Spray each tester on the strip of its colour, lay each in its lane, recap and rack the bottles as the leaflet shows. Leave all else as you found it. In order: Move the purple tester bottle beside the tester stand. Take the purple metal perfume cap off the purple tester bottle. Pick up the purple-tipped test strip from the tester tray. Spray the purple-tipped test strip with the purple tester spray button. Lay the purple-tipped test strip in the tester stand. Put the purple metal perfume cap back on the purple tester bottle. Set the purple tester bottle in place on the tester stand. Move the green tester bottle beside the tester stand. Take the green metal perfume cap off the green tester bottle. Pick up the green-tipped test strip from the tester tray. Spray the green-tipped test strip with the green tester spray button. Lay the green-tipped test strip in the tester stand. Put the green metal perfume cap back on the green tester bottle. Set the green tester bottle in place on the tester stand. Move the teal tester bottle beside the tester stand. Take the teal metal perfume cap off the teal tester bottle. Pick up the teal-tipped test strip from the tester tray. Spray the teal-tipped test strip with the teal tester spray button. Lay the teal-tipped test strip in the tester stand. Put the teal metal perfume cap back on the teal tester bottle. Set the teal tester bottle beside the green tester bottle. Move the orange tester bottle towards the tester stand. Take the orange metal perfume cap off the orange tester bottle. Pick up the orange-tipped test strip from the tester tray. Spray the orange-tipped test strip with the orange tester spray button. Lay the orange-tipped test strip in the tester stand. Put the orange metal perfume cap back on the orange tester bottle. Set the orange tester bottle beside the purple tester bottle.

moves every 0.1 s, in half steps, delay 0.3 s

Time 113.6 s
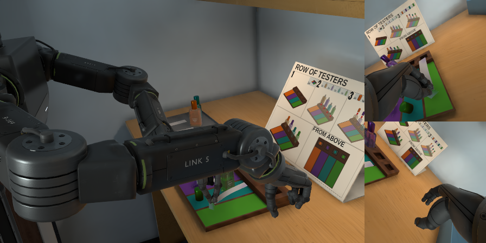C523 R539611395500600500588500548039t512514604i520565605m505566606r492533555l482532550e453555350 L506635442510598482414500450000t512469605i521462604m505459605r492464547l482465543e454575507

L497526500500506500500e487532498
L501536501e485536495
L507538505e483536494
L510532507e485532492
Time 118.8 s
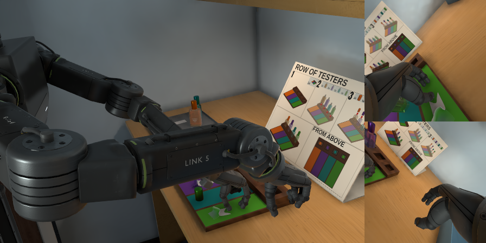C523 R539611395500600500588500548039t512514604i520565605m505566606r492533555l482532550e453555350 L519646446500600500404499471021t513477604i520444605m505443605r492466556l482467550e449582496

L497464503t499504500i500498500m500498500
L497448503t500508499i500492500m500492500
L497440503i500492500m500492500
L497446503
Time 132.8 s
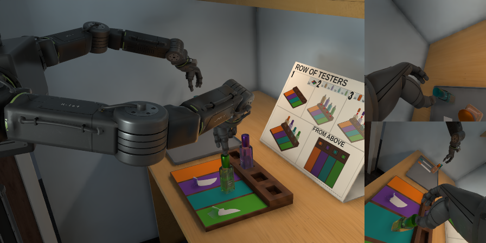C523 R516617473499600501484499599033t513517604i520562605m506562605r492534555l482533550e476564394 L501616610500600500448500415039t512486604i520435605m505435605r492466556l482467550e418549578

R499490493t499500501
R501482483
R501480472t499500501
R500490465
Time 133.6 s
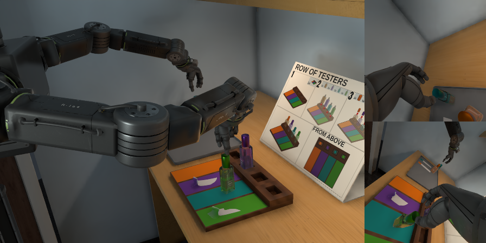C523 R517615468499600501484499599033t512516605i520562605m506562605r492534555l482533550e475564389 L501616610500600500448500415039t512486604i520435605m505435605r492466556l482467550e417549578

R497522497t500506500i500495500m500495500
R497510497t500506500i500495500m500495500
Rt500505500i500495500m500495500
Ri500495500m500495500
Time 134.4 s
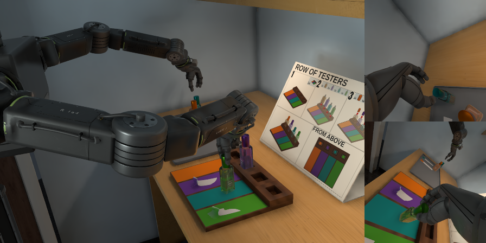C523 R517622466499600501484499599018t513523605i520555606m506554606r492534555l482533550e474567390 L501616610500600500448500415039t512486604i520435605m505435605r492466556l482467550e417549578

R497484497t501513497m500495498
R499472499i499493498l501500498
R499462499r500500498l500500498
R499464499t502513496r500500498l500500498
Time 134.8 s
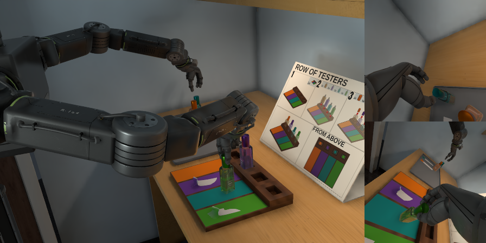C523 R517622466498600501484499599016t512525604i520555605m505554605r492534553l482533549e475566389 L502616610500600500448500415039t512486604i520435605m505435605r492466556l482467550e417549578

R497470497t502514496i499492498m499494498r500500498l500500498
Rt502516495i499491497m499493497r500500498l500500498
Rr500500498
Rr500501498l500501498
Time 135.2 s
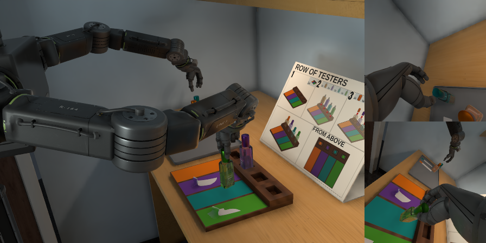C523 R518616467499600501484499599016t512525605i520555605m506554605r492534551l482533546e475564389 L502616610500600500448500415039t512486604i520435605m505435605r492466556l482467550e417549578

hold
hold
R500498497500506500500
R503496497500514500500r500501499l500501499
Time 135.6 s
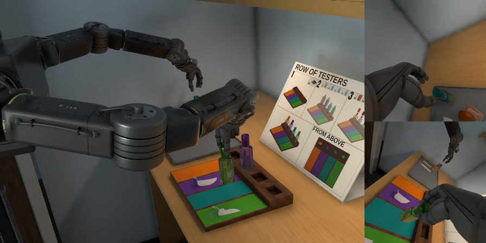C523 R517615466499600501484499599015t513526605i521554605m505553605r492534548l482534544e475563388 L502616610500600500448500415039t512486604i520435605m505435605r492466556l482467550e417549578

R509496495500526500500
R514496492500538500500
R519496488500544500500
R523494487501548499500e498484480
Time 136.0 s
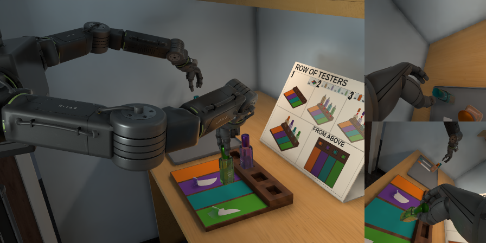C523 R518615466498600501489499599015t513526605i521554605m505553605r492535548l482535543e475563387 L502616610500600500448500415039t512486604i520435605m505435605r492466556l482467550e417549578

R526494487501548499500e499480484
R527494486501548499500e500480489
R526494487501548501500e499480490
R526494487501548501500 Le509496498
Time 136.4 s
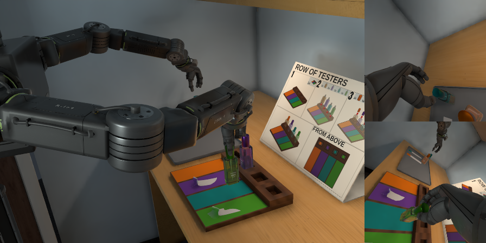C523 R522614465499600501515499599015t513526605i521554605m505553605r492536547l482535543e474561384 L502616610500600500448500415039t512486604i520435605m505435605r492466556l482467550e417549578

R526494487500548500500
R526494487499546499500
R526496487500546500500
R527494488501548499500
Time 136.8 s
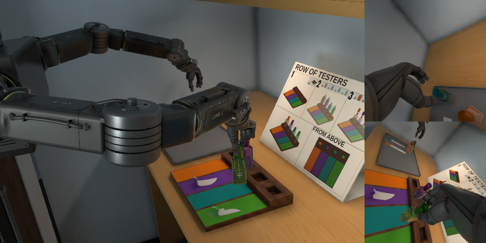C523 R527614463499600502542499591015t513526605i521554605m505553605r492536547l482535543e474557382 L502616610500600500448500415039t512486604i520435605m505435605r492466556l482467550e417548578

R526496487501548499500
R526494487500548497500
R526494487500548500500
R527494488500548500500
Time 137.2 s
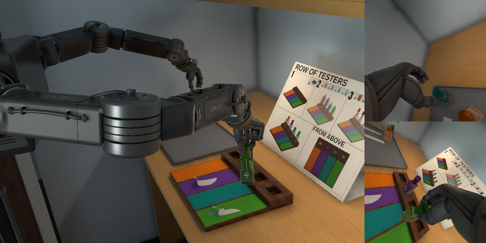C523 R532613461499600502565499576015t513526605i521554605m505553605r492536547l482535543e474554382 L502616610500600500448500415039t512486604i520435605m505435605r492466556l482467550e418548578

R527494488500548500500i498491498
R526494487499548499500
R526494487500548500500
R526494487500548500500
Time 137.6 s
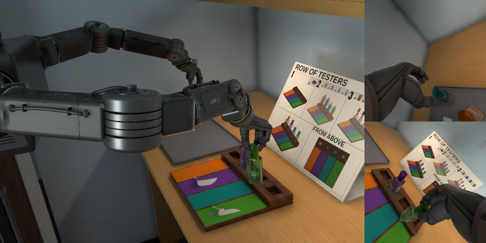C523 R537613459500600502584499554015t513526605i521554605m505553605r492536547l482535543e475553385 L502616610500600500448500415039t512486604i520435605m505435605r492466556l482467550e418548578

R526496487500548500500
R525496488499548499500
R523498490499546499500e507496537
R519500491499544499500
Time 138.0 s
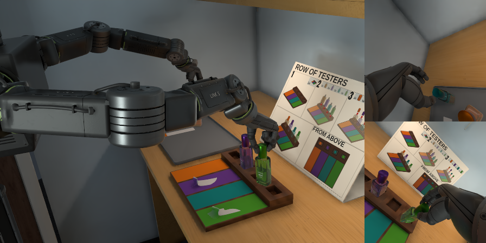C523 R542612457500600502596499528015t513526605i520554606m505553605r492536547l482535543e476554389 L502616610500600500448500415039t512486604i520435605m505435605r492466556l482467550e417548578

R513508493499534499500
R507514493500524500500
R503514494i498490497
R499508496
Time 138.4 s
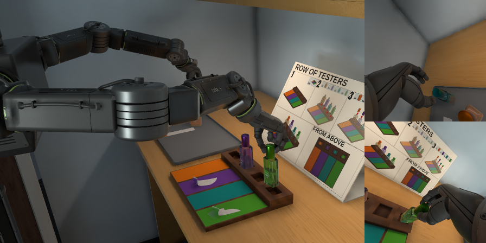C523 R546612456501600502600499502015t513526605i520554606m505553605r492536547l482535543e477553394 L502616610500600500448500415039t512486604i520435605m505435605r492466556l482467550e417549578

R497502497499502499500
hold
hold
hold
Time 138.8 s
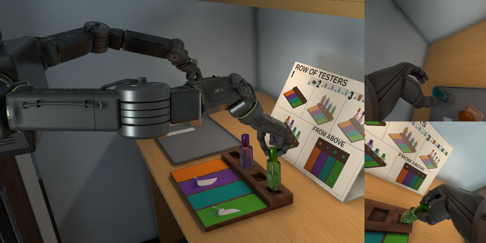C523 R547614456501600502600499494015t513526605i520554606m505553605r492536547l482535543e478554396 L502616610500600500448500415039t512486604i520435605m505435605r492466556l482467550e417549578

hold
hold
R497502497506498500500
R497508497508498500500
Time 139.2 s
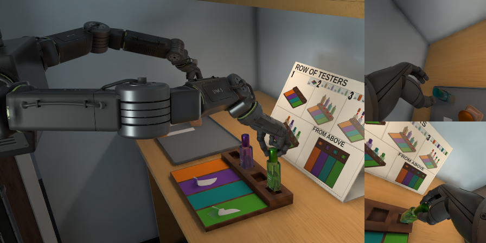C523 R547615456501600501600499494015t513526605i520554606m505553605r492536547l482535543e478554396 L502616610500600500448500415039t512486604i520435605m505435605r492466556l482467550e417549578

R497516497
R497520497
R497526497m501494498
R499528499
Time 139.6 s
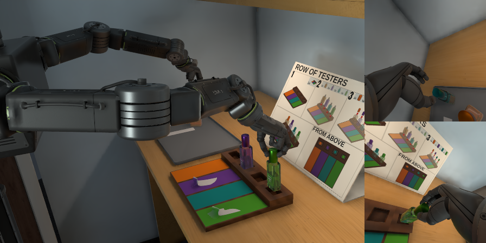C523 R547616455501600504600499494015t513526605i520554606m505553605r492536547l482535543e477556395 L502616610500600500448500415039t512486604i520435605m505435605r492466556l482467550e417549578

R499526499
R497518497
R497508497
hold
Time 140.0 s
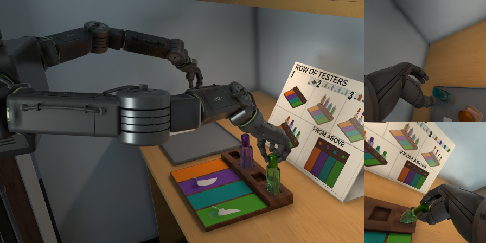C523 R547620456501600505600499495016t513525605i520554606m506553605r492536547l482535543e477558396 L502616610500600500448500415039t512486604i520435605m505435605r492466556l482467550e417549578

hold
hold
Rt502512497i498492498m500496499 L499510496
Rt501504499i499497499m500499499 L497522494
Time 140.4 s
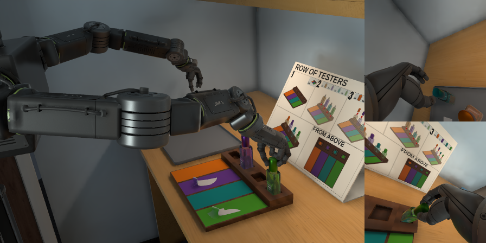C523 R547622456501600505600499495016t513525605i520554606m506553605r492536547l482535543e477559396 L501616610500600500448500415039t512486604i520435605m505435605r492466556l482467550e417549578

R497502497t500499500i500501500m500501500 L497542494
Rt500499500i500501500m500501500 L497556497
Rt500499500i500502500m500502500 L499554499
Rt500498500i500502500m500503500 L499544499t500497500i500502500m500503500
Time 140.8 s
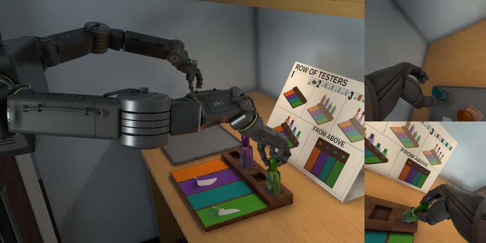C523 R547622456501600505600499495017t513524605i520555606m506554605r492536547l482535543e477559396 L501619610500600500448500415039t512486604i520435605m505435605r492466556l482467550e418550577

Rt500494500i500505500m500506500r500500501l500499501 L497526497t500495500i500504500m500505500
Rt500490499i500509499m500510500r500499504l500500502 Li500504500
Rm499507500r500499503l501498504 L497502497t500496500i500504500m500505500
Rt500495500i500504500m499504500r500499505l500499502 Lt500497500i500504500m500505500
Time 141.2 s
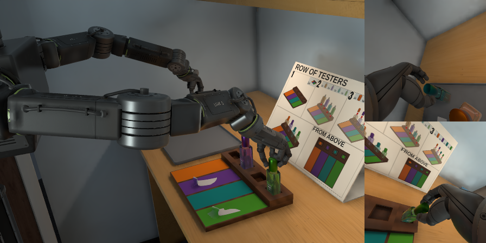C523 R547622455501600505600499495022t513522605i520557606m506557605r492536547l482535543e477559396 L502628610499600500448499415036t512485604i520436605m505436605r492466556l482467550e420554576

Rr500499504l501498503 Lt500497500i500504500m500505500
Rr500499504 Lt500497500i500504500m500505500
Rr500500502l501499502 Lt500497500i500504500m500505500
Lt500497500i500504500m500505500
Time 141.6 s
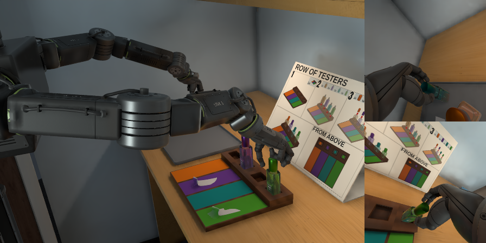C523 R547622455501600505600499495039t512513604i520565605m505565605r492534552l482533546e477559396 L501629610500600500448500415025t513480604i520441605m505443605r492466556l482467550e420555576

Rr500500501l500500501 Lt500501500i500504500m500499500
L497496497i500504500
R499490499 L497488497e506492497
R499478499l500500501 L497476497t500493499i500501499m500505499r500500499
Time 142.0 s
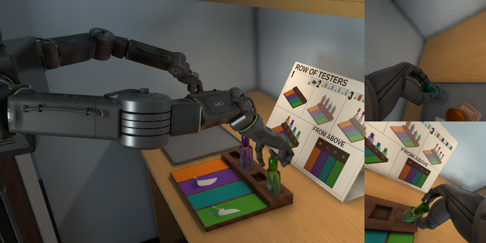C523 R547622455501600505600499495039t513513605i520565606m505565605r492534555l483532548e477559396 L502629610500600500448500415020t513478604i520446605m505447606r492466556l482467550e420555576

R497456497 L497460497t501489498i499502499m500507498r500500497l501500498
R497442497l500501501 L496450498t501493499m500505499
R497442497e502470496 L497454497t500494499m500505498l501500498
R497456497e501478499 L497468497t500493498i500502499m500506497r500500498l500500498
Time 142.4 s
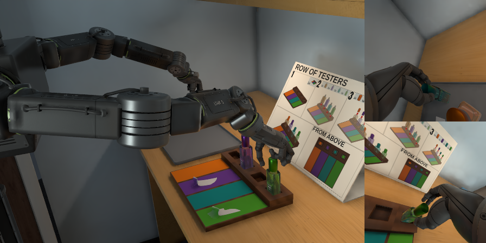C523 R547620456501600505600499495039t513513605i520565606m505565605r492534556l482532549e477558395 L502627610500600500448500415018t513478604i520449605m505446606r492466555l482467550e420553577

R499474496e501484501 Lt500491498i500503499m500507497r500500498l500500498
L499492499t500490497i500503499r499500498l500500498
Lt500488497i500504499m499508497r499500498l500500498
Lt500487496r500500498
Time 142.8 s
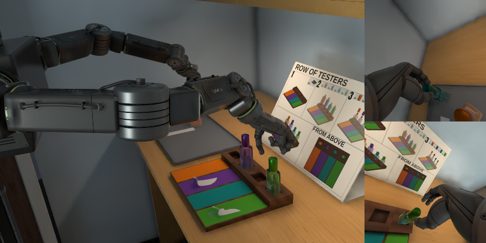C523 R546612455501600505600499495039t513513605i520565606m505565605r492534556l482533550e477553394 L501620610500600500448500415017t513477604i519449604m506447605r492466552l483467547e418551577

Lt500486496i499504499m499509497r500499498l500499498
Lm500510496r500499498
Li499504499
Lr500499499l500499499
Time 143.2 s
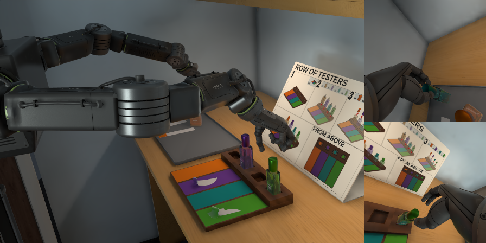C523 R547611455501600505600499495039t513513605i520565606m505565605r492534556l482533550e477553394 L501620610500600500448500415015t513476604i520450604m505447605r492466550l482467545e418550577

hold
R494500500503498500500t500495500i500505500m500506500 L497488497
R487500507510496502500t500492500i500508500m500509500 L497474497
R474500516518494502500 L497448497r500499499
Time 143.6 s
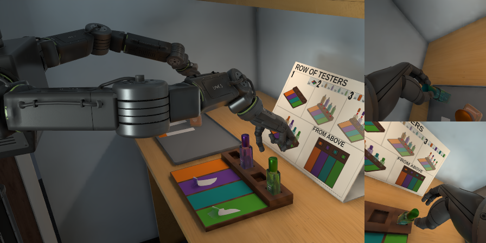C523 R547611455501600505600499495039t513513605i520565606m505565605r492534556l482533550e477553394 L501620610500600500448500415015t513476604i520450605m506447606r492465548l482466543e418550577

R455500528531490504500 L499416496e490468504
R439502540538488506500 L497390494e487454504
R424504551544486506500 L496376493500502500500
R416506559545486507500 L494386481500508500500
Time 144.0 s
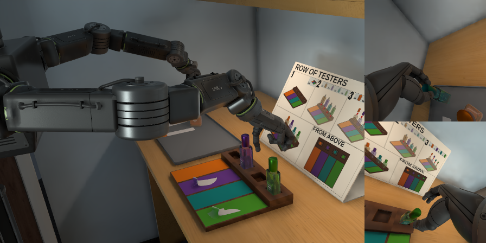C523 R544611458500599511600500497054t512506605i520572606m505573605r492534556l482533550e477554390 L501615610500600500448500415015t513476604i520450605m506447606r492464547l482465543e416548578

R411506563545484507500 L493408466501520501500
R411506566545484507500 L490440439501530501500
R411506566546484506500e485542478 L488468413501540501500
R408508566548484508500 L485486392500544500500
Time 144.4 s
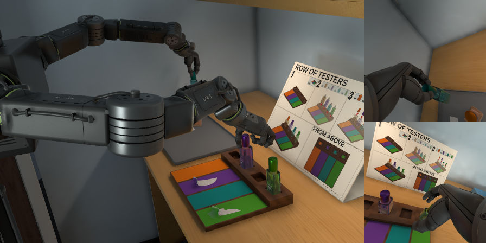C523 R532612467495594535600503505056t512505605i520573606m505574605r492534556l482533550e474559384 L501596609500600500445500416015t513476604i520450605m506447606r492464547l482465543e412540580

R408508566548484508500 L482496378500548500500
R408508566546484509500 L482498372500548500500e481496506
R410508567545484507500 L483500369500548503500e487496504
R414508563546484506500 L483500369500548503500e493492501
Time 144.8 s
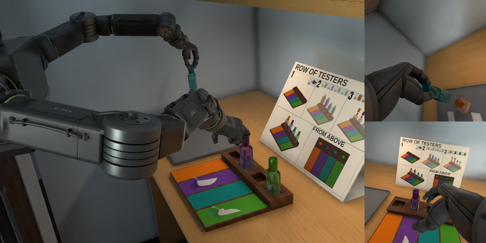C523 R517613480487581557599504516056t512505605i520573606m505574605r492534556l482533550e472567380 L499590595500600501428501431015t513476604i520450605m506447606r492464547l482465543e406540582

R423510558546484506500 L480500369499548501500e501496499
R436520546541486506500 L480500369499548501500e506494497
R453540532532490506500 L481498368499548501500
R471564519522494504500 L481498368500548500500
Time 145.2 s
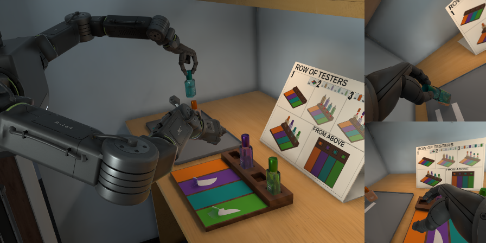C523 R502614492478563574597503526056t512505605i520573606m505574605r492534556l482533550e468579381 L497590573500600502412501453015t513476604i520450605m506447606r492464547l482465543e403539583

R484586509513496502500 L481500368500548500500
R493588501 L481500368499548501500
R496572498 L483500369500548503500e539484483
R497548497 L483500369500548503500
